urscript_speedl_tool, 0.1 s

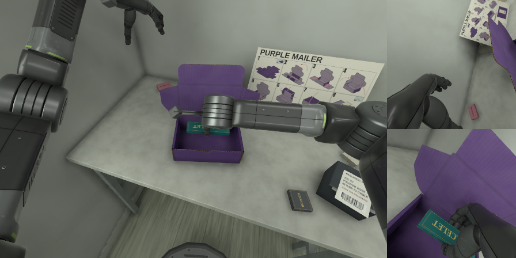R 45 435 400, 0 99 11, 5 -11 99, 36, tips 14 19 124, 21 70 125, 4 70 125, -13 70 122, -27 66 110. L -155 197 578, -8 95 31, -84 10 -53, 96, tips 15 11 123, 21 -105 125, 4 -105 125, -13 -105 122, -28 -102 104. Base. Head 3 44. Camera 544, 0 75 67, 100 0 0

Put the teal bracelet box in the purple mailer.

speedl(in_tool([-0.001, 0.032, 0.134, 0.00, 0.00, 0.00]), a=5) # right
rq_move(198) # right
set_thumb([0.000, 0.000, 0.000]) # right
set_index([0.000, 0.000, 0.000]) # right
set_middle([0.000, 0.000, 0.000]) # right
set_ring([0.000, 0.000, 0.000]) # right
set_little([0.000, 0.000, 0.000]) # right
speedl(in_tool([0.000, 0.000, 0.000, 0.00, 0.00, 0.00]), a=5) # left
rq_move(0) # left
set_thumb([0.000, 0.000, 0.000]) # left
set_index([0.000, 0.000, 0.000]) # left
set_middle([0.000, 0.000, 0.000]) # left
set_ring([0.000, 0.000, 0.000]) # left
set_little([0.000, 0.000, 0.000]) # left
set_base([0.000, 0.000, 0.00])
set_head([0.00, 0.00])
